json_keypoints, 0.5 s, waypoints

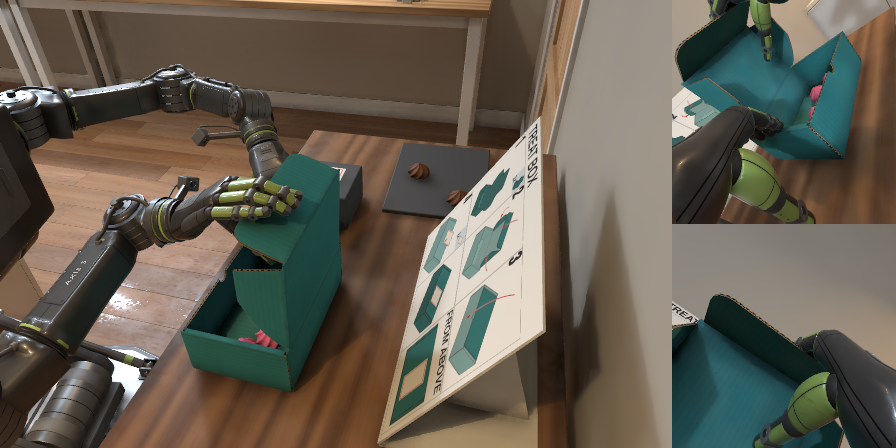R 627 -135 210, 90 -20 -39, 38 -8 92, 96, tips 15 -11 123, 21 105 124, 4 106 125, -13 106 121, -27 103 103. L 576 59 69, 23 -32 -92, -35 85 -38, 96, tips 15 12 123, 21 -106 124, 4 -106 125, -12 -107 122, -28 -104 102. Base. Camera 770 -661 636, -10 78 -62, 99 9 -5
{"right": {"points": [519.0, -111.7, 255.9, 605.2, -130.9, 156.0, 649.1, -139.7, 263.0], "thumb": [15.0, -10.8, 123.5], "index": [21.2, 105.1, 124.4], "middle": [4.1, 105.8, 125.3], "ring": [-12.6, 105.7, 121.2], "little": [-27.0, 103.4, 102.7]}, "left": {"points": [548.6, 97.0, 179.6, 555.3, 108.2, 47.0, 596.1, 9.1, 91.4], "thumb": [15.0, 12.0, 123.1], "index": [21.3, -106.4, 124.0], "middle": [3.9, -106.1, 125.0], "ring": [-12.5, -107.0, 121.5], "little": [-28.0, -104.4, 102.2]}, "base": [0.0, 0.0, 0.000]}

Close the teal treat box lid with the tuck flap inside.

{"right": {"points": [544.8, -104.8, 299.5, 590.3, -116.1, 174.8, 668.8, -131.7, 258.8], "thumb": [15.1, -10.8, 123.5], "index": [21.2, 103.9, 125.1], "middle": [4.1, 104.1, 125.2], "ring": [-12.6, 105.3, 121.3], "little": [-27.0, 107.0, 99.7]}, "left": {"points": [550.2, 94.8, 165.7, 553.7, 108.9, 34.8, 592.7, 14.5, 70.4], "thumb": [15.1, 11.8, 123.8], "index": [21.2, -105.9, 124.3], "middle": [5.9, -76.1, 125.1], "ring": [-12.5, -107.2, 121.8], "little": [-27.9, -104.5, 102.3]}}
